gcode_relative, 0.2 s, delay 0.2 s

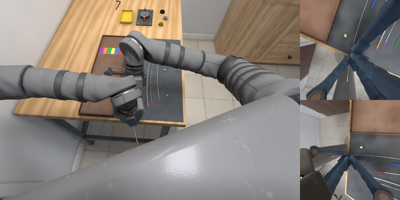R 341 -52 39, -43 24 -87, 87 -15 -47, 0. L 300 -32 10, 0 0 -100, -16 -99 0, 0. Camera 80 -23 605, 43 -17 -89, -36 -93 0

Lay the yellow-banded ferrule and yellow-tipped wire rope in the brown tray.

T1 G91 G1 X4.5 Y-13.1 Z-0.7 A3.9 B-5.9 C-1.8 S18.0
T2 G91 G1 X2.1 Y0.1 Z5.9
